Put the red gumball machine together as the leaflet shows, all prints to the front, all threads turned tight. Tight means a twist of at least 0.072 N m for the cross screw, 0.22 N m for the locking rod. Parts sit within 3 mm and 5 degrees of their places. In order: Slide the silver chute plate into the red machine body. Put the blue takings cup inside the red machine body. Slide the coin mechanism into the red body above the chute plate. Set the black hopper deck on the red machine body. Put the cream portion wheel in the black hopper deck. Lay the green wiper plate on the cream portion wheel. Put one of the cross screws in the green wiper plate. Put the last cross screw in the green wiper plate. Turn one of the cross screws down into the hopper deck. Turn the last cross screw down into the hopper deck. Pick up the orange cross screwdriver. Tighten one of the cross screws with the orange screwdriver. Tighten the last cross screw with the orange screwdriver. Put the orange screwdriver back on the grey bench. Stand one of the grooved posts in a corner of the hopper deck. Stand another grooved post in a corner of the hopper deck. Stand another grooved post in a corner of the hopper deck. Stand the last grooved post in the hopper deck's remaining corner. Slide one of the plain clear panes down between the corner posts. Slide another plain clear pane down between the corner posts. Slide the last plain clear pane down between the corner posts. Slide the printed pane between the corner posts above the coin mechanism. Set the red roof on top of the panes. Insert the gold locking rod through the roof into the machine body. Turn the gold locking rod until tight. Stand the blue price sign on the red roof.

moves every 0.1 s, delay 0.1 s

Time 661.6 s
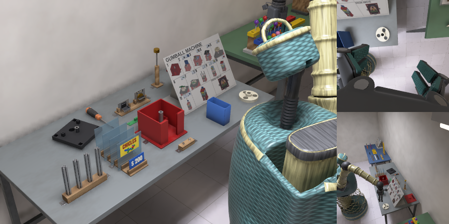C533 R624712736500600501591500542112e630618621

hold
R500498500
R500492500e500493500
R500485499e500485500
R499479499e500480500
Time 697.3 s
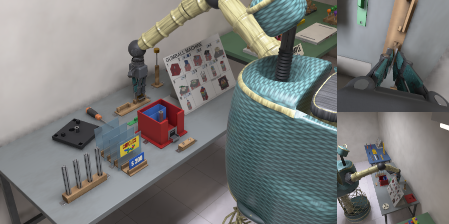C533 R460781723500600500429500570002e550649695

hold
hold
R500489499
R500477499
R500464499
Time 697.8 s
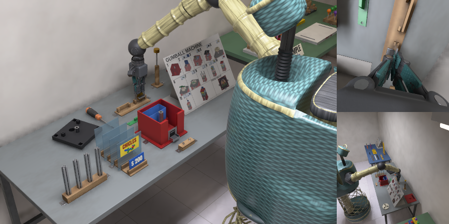C533 R459778723500600500429500570003e551648695

R500456499e515479498
R500451498
R502451496
R507458488
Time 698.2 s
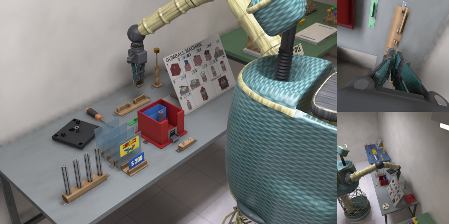C533 R460758723500600501429499570003e556638693

R511468478
R517480467
R521490459
R523495455e516477489
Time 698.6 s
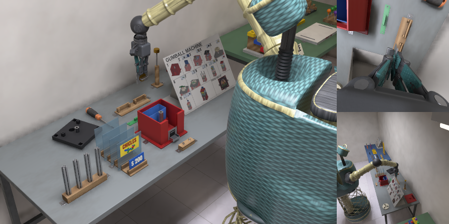C533 R466746712500600501429499570003e564625688

R523496454
R523497454
R523497454
R523497453
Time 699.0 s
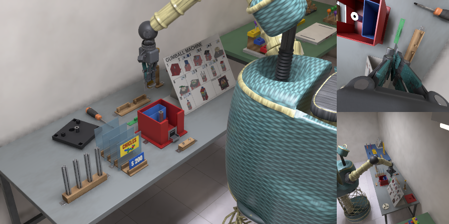C533 R477745689500600501429499570003e571612680

R523497453
R523498454
R523498454e507482483
R523497454
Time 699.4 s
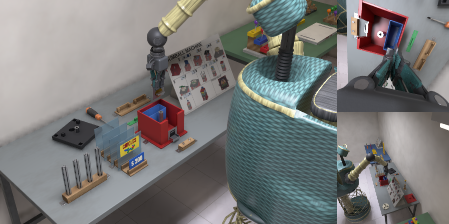C533 R486744671500600501429499570003e573604673

R523497455
R522498456
R520498459
R516503468
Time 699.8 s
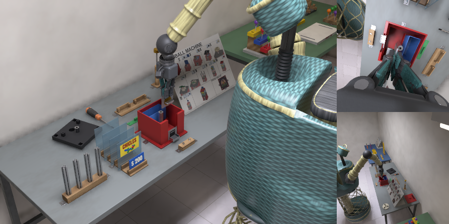C533 R496743651500600501429499570003e575596663

R511508478
R505512489
R501513497
R500508499
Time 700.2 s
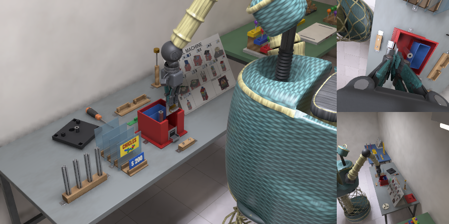C533 R500747643500600500429500570003e572593656

hold
hold
R500499500
hold
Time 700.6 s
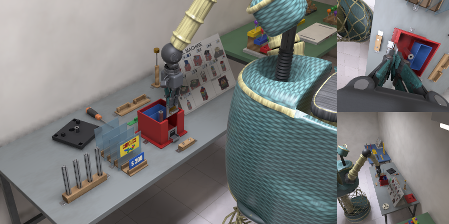C533 R500749643500600500429500570003e570593656

hold
hold
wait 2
R501501501496499503500
R502502502493499506500
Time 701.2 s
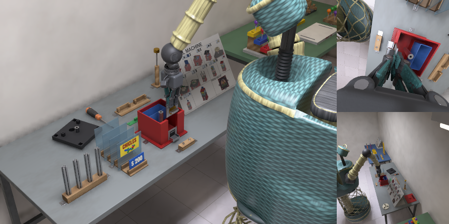C533 R500749643500600500429500570003e570594656

R503502502495500505500
R501502501
R498501498
R499502499
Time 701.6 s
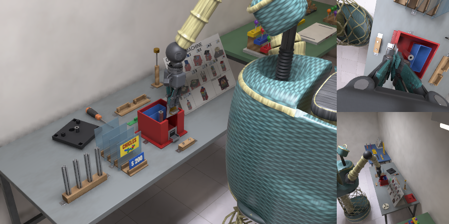C533 R501750644494600493429500570003e575596664

R501502500
R502502500
hold
R499500501
